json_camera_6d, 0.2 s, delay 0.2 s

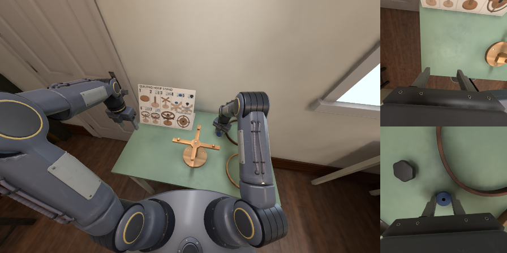R 209 49 908, 0 61 79, 76 51 -40, 37. L -306 -1 639, 0 62 78, 98 14 -11, 67. Base. Camera 763, 0 -62 -79
{"right": {"position": [0.209, 0.049, 0.908], "rotation": [0.650, -0.600, 0.466, 0.760, 0.513, -0.399], "gripper": 0.037}, "left": {"position": [-0.306, -0.001, 0.639], "rotation": [0.180, -0.772, 0.610, 0.984, 0.138, -0.114], "gripper": 0.067}, "base": [0.000, 0.000, 0.000]}

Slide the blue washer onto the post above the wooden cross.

{"right": {"position": [0.189, 0.027, 0.847], "rotation": [0.650, -0.599, 0.468, 0.760, 0.511, -0.401], "gripper": 0.000}, "left": {"position": [-0.306, -0.001, 0.639], "rotation": [0.178, -0.773, 0.609, 0.984, 0.137, -0.114], "gripper": 0.067}, "base": [0.000, 0.000, 0.000]}
